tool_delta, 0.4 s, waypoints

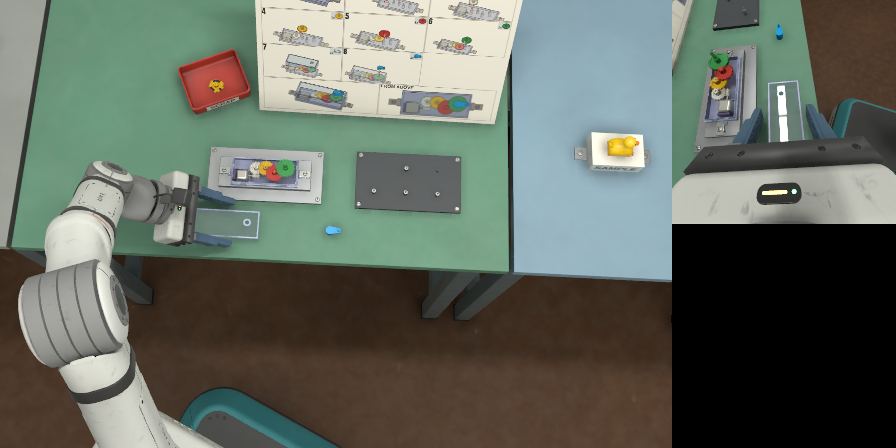R -180 1262 340, 71 70 -3, -5 0 -100, 62. Camera 1291, 1 97 26, 100 -1 0

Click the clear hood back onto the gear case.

R497501503500499500460
